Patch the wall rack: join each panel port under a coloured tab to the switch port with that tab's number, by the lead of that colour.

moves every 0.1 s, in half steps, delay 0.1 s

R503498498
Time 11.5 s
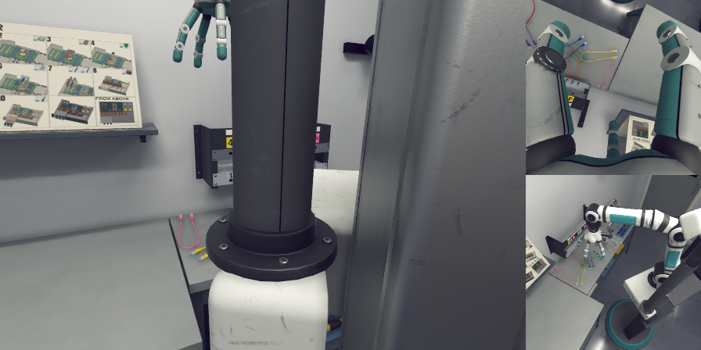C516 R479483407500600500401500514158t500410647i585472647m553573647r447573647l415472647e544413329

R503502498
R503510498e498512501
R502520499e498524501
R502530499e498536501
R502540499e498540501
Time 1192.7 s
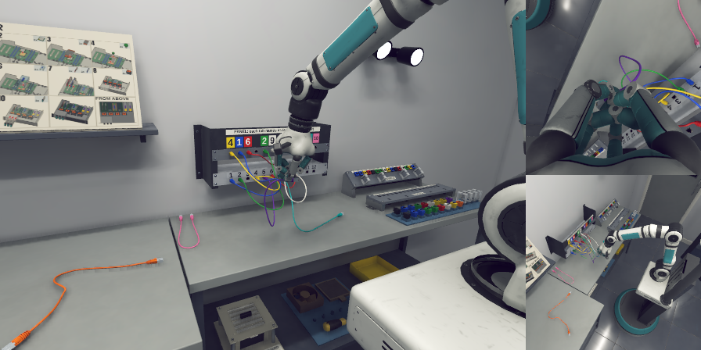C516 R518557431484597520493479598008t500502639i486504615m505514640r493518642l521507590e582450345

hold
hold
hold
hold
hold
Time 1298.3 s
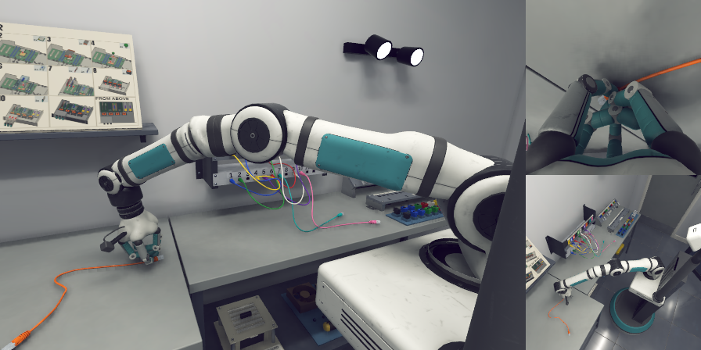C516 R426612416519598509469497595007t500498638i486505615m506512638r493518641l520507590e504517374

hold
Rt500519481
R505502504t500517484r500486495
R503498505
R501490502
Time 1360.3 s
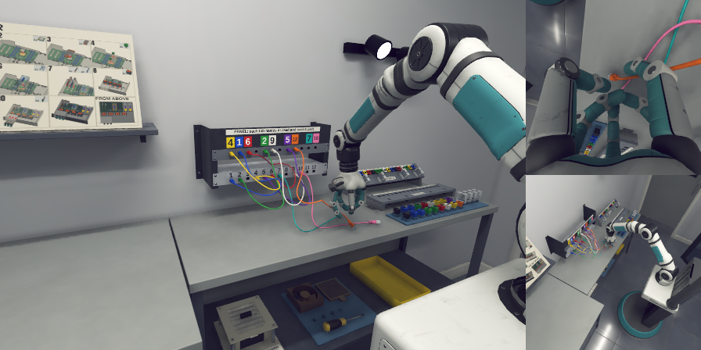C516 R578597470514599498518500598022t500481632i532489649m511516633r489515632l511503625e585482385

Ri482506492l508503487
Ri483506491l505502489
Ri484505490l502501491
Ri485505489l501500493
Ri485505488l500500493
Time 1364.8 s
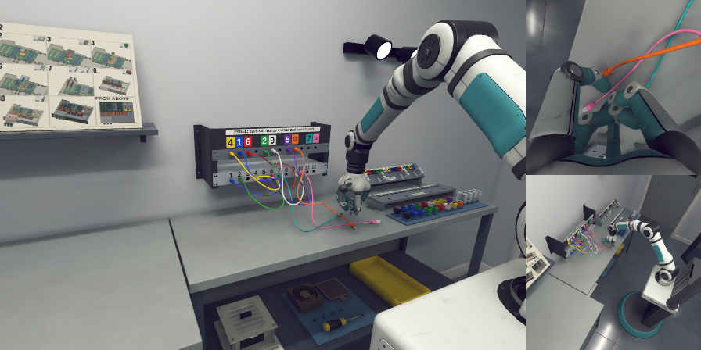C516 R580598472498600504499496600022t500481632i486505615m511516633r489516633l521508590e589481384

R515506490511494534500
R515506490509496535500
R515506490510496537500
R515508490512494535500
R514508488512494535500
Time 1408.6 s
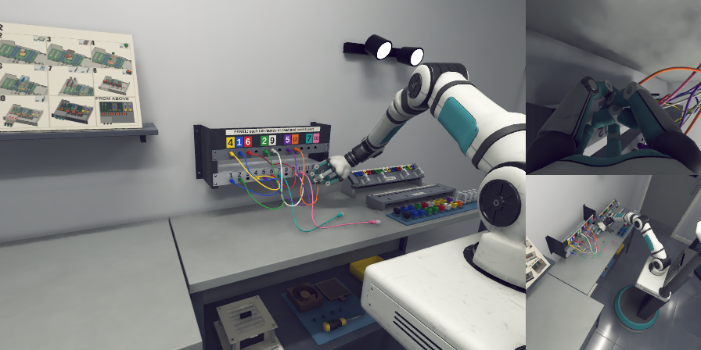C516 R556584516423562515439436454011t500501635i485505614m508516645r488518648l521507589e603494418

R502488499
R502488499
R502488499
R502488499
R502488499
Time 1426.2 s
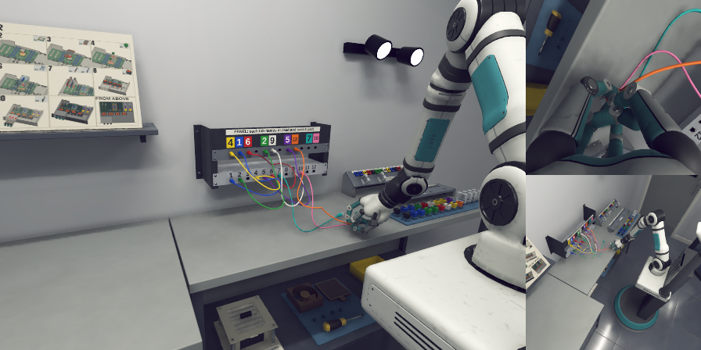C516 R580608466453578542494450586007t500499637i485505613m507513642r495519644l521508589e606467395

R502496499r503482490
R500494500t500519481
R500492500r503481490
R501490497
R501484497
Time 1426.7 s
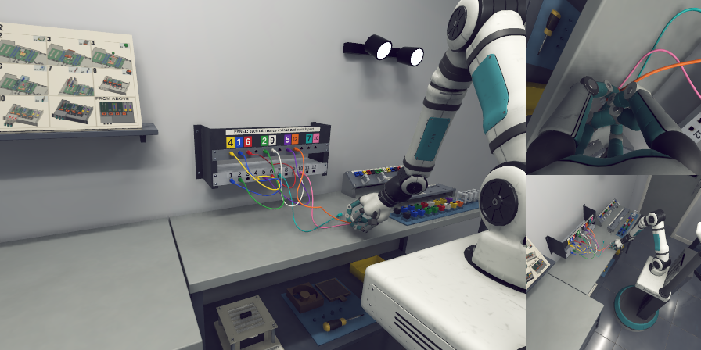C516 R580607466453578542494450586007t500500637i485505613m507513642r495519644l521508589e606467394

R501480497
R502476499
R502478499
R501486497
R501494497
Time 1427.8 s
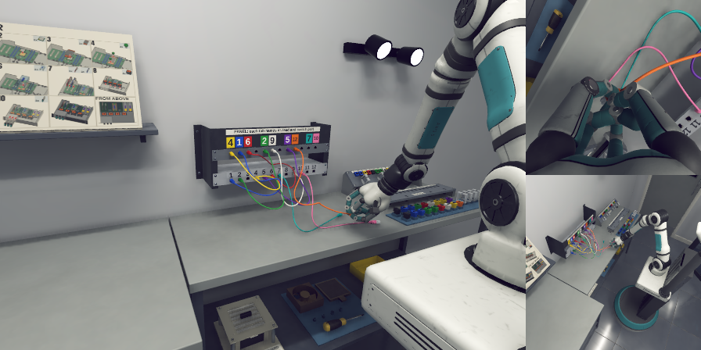C516 R579598467454581536485453587007t500500637i485505613m507513642r495519644l521508589e605462388

R493456522492468477500
R492458527498460472500
R491460533505454468500
R489464534511450466500
R488466535516448467500
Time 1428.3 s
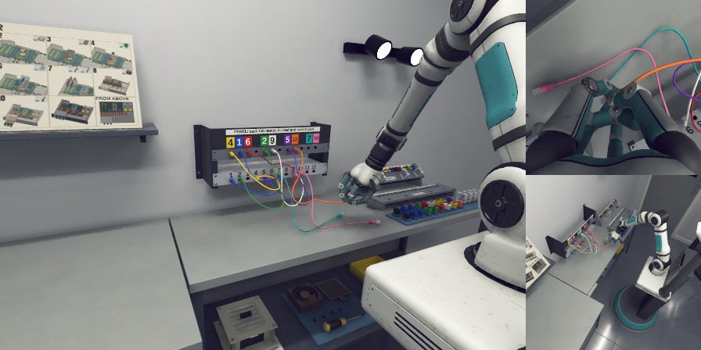C516 R577587474466592519447464577007t500499637i485505613m507513642r495519644l521508589e600461386

R488468535515448468500
R489470537508448468500
R487472538508446468500
R487472538510446472500
R485474539516446474500
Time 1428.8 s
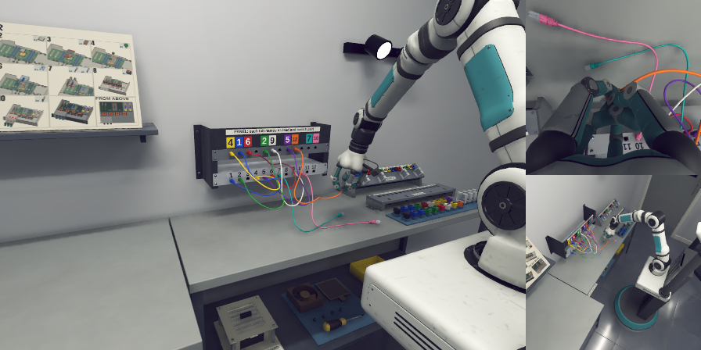C516 R574580484485597517409480537007t500499638i485505613m507513642r495519644l521508589e595463388

R485478539523446480500
R485482542525446488500
R483484543527446494500
R484488544530448499500
R486488543528452503500
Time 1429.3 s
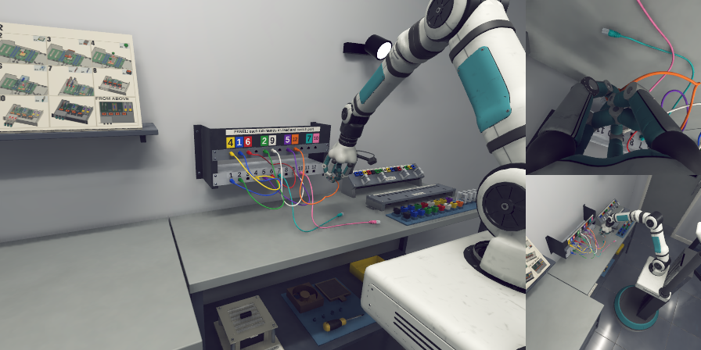C516 R569574496489595531401494485007t500500637i485505613m507513642r495519644l521508589e592464389

R484492540521464503500
R483498536514476503500
R482502531508488502500
R483504528504496502500
R486502522
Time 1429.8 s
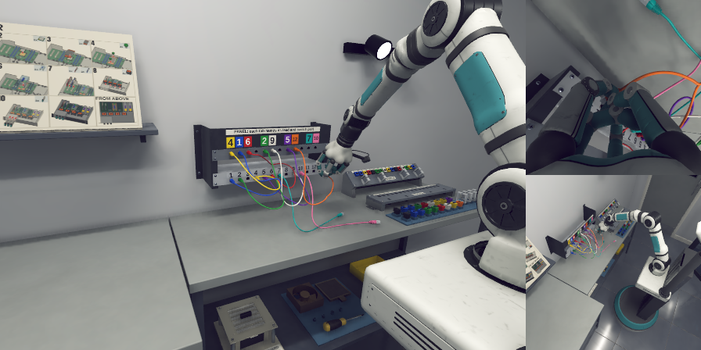C516 R564573506477588541410497457007t500499638i485505613m507513642r495519644l521508589e593467394

R491504516
R495502511
R497502509
R499500506
R498500501
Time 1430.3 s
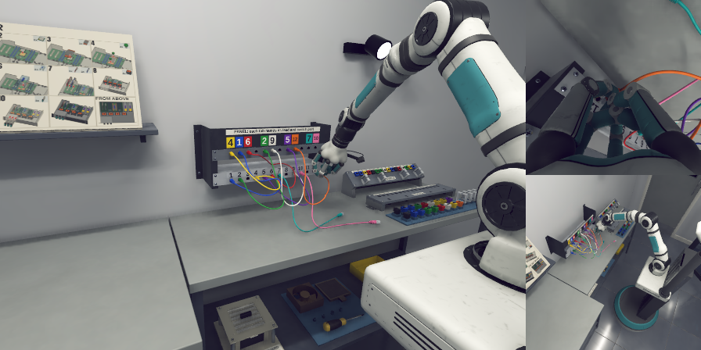C516 R561574511477588541410497457007t500499638i485505613m507513642r495519644l521508589e592470397

hold
hold
hold
R501498502501500497500
R499496506500498493500
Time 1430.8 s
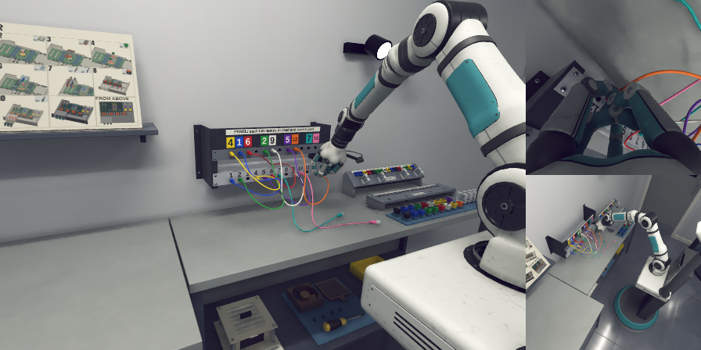C516 R561575512477588541410497457007t500499638i485505613m507513642r495519644l521508589e591470398

R497496507500498493500
R499496506499500496500
R499496506501500497500
hold
R499500503500500500500
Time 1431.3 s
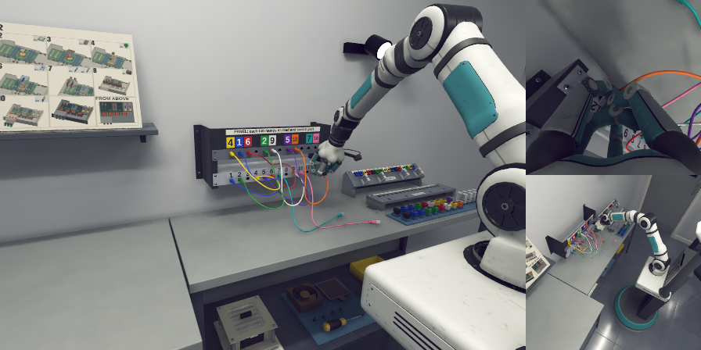C516 R560574514481589541410501456007t500499638i485505613m507513642r495519644l521508589e590471399

hold
R503502501
R503502501
R506502501
R506500501
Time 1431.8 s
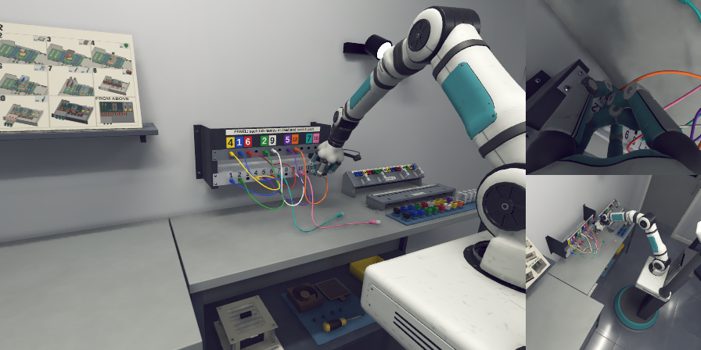C516 R560575514481589541410501456007t500500638i485505613m507513642r495519644l521508589e590472400

R506500501
R506500501
R506498501
R506498501
R506498501500502500500
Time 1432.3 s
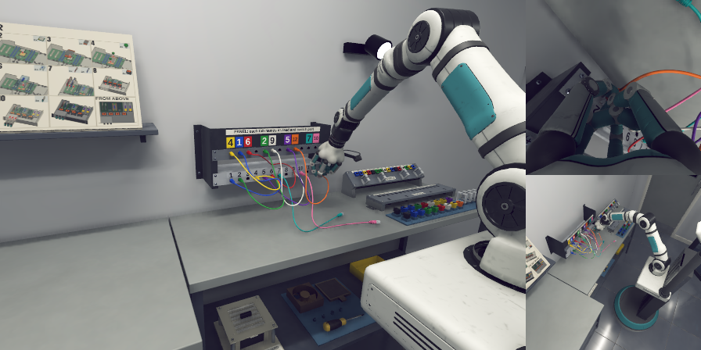C516 R561576515481589541410501456007t500499637i485505613m507513642r495519644l521508589e590473400

R503498501500504500500
R500498500500506500500
R500498500500508500500
R500498500500508500500
R500498500500508500500
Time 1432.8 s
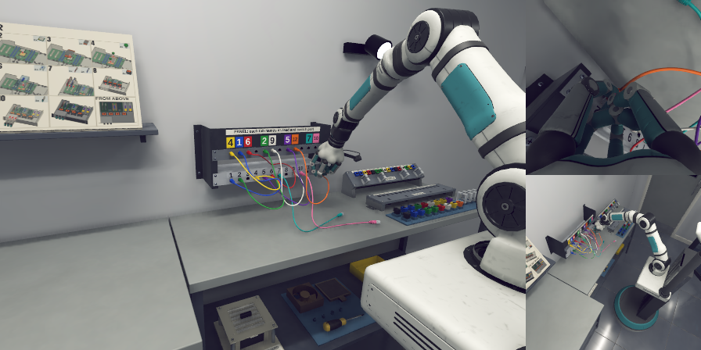C516 R561576515482589542409501459007t500500637i485505613m507512642r496520644l521508589e590473400

R500498500500508500500
R497496499500510500500
R497496499500510500500
R499498498501508502500
R499498498501508502500
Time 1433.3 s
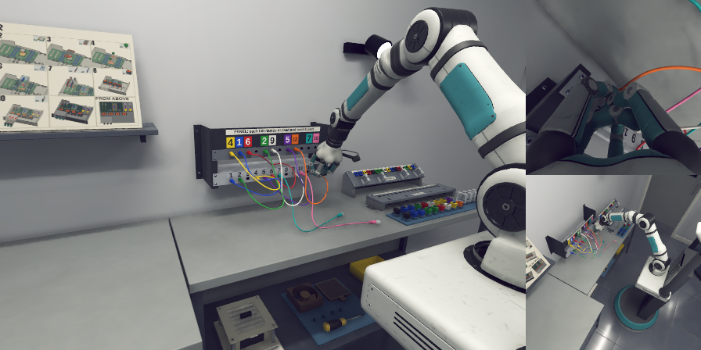C516 R560575515485589542406501465007t500500637i485505613m507513642r496520644l521508589e589473400

R496498498500510500500
R496496498500510500500
R497496499500508500500
hold
R500498500
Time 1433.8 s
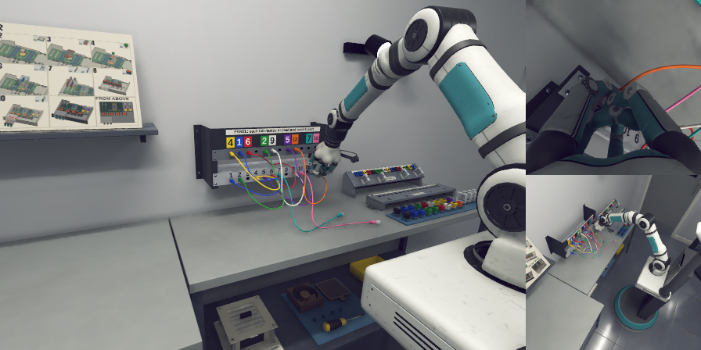C516 R560575515488589544404501472007t500499637i485505613m507512642r496520644l521508589e588472399

hold
hold
hold
R497496499500504500500
R494496499500508500500
R494496499501508502500
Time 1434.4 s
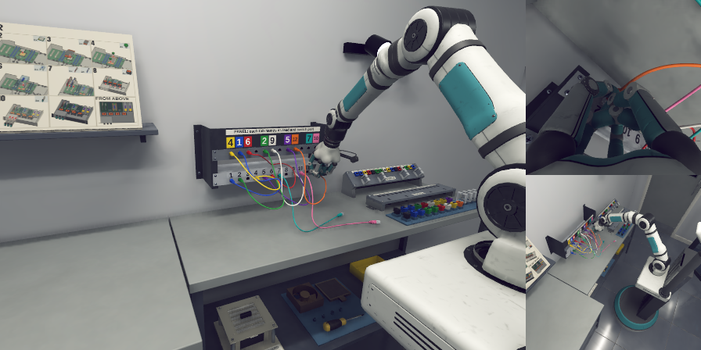C516 R560575515489589544403501474007t500500637i485505613m507513642r496520644l521508589e587472399

R494496499501508502500
R496494501503506501500
R496494501503504501500
R496492501504502502500
R496492501505502504500
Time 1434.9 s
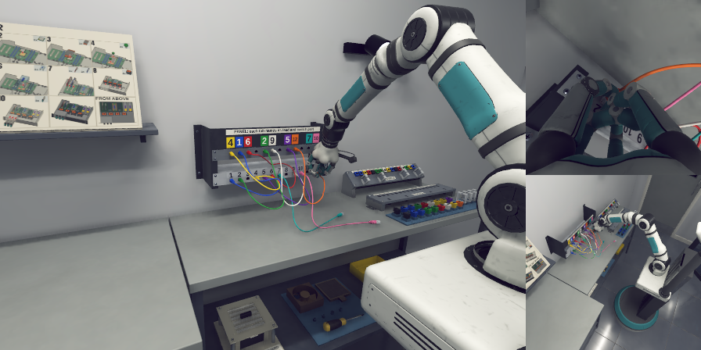C516 R559575514492589545402501480007t500499637i485505613m507512641r495519644l521508589e586472399

R496490501507500503500
R494490502507500503500
R495488503
R496488505
R494488506
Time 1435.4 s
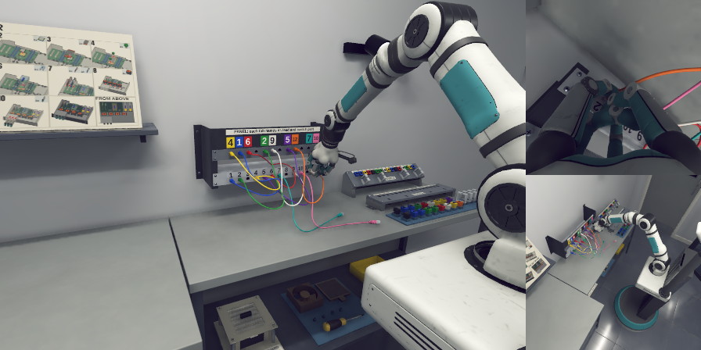C516 R558574514491587548402500481007t500499638i485505613m507512641r495519644l521508589e587471397

hold
R496488505
hold
hold
hold
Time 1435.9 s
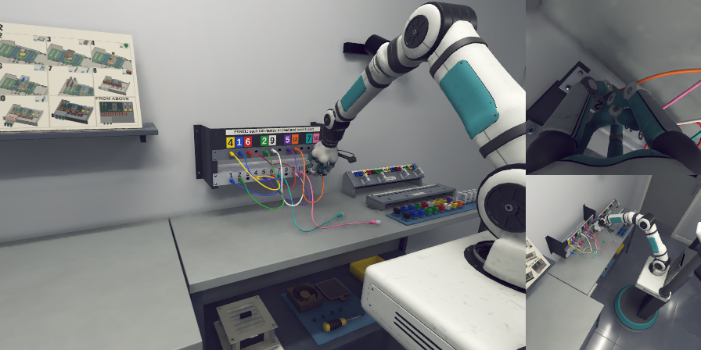C516 R558574515491587548402500481007t500499638i485505613m507512641r495519644l521508589e586471398

R494490506
R494490509
R494490509
R492490510
R492490513504500502500
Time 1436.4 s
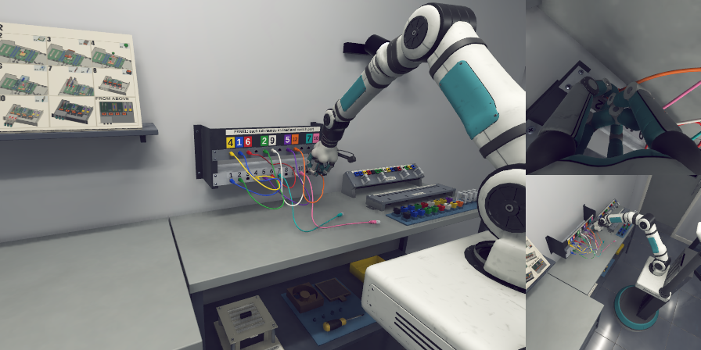C516 R558574515491588547402500481007t500498638i485505613m507512641r495519644l521508589e586471398

R492490513
R490490514507500503500
R490490514
R490490517
R489490519505500504500
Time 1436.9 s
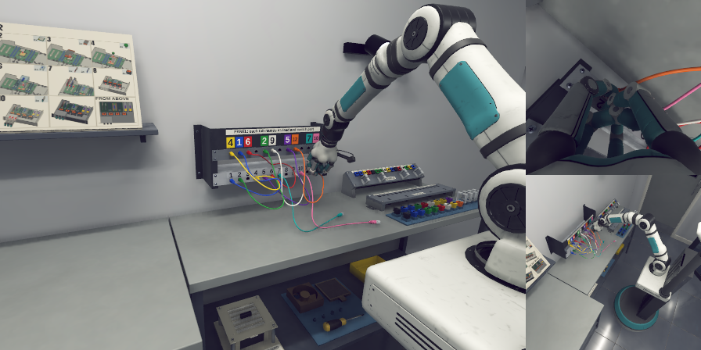C516 R557574516491587549402500481007t500499638i485505613m508512641r497519644l521508589e586472398

hold
R490490517504500502500
Rm492489492
Rr500489495
Rt500518484
hold
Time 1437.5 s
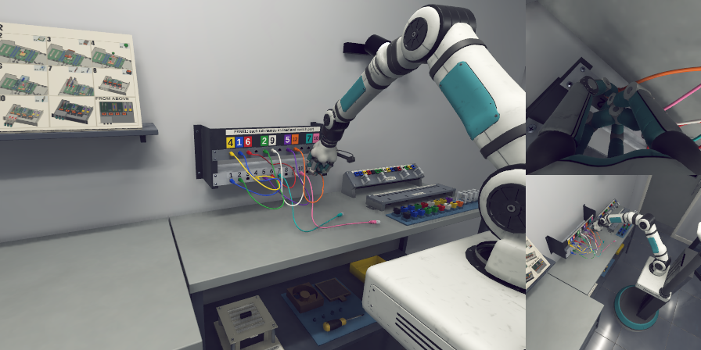C516 R557574516490586549402500480006t500497638i485505613m508511641r499518643l521508589e586472399

hold
hold
R494492509
R496494505
R498496501
R501496497500500500500
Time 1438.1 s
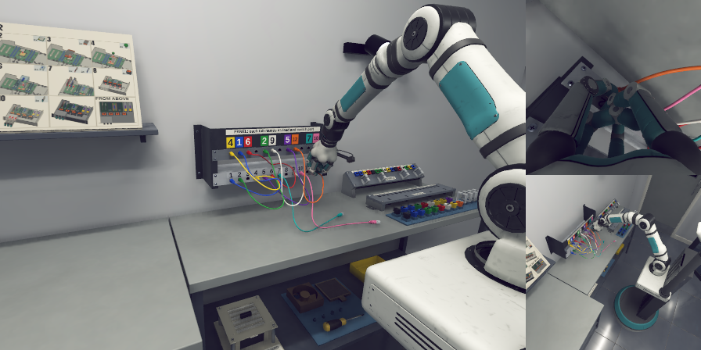C516 R557573517489586550402499480007t500498638i485505613m510511641r500517642l521508589e586472398

R503498493
R503498491
R503498491r500489495
Rt500517484r501488494
hold
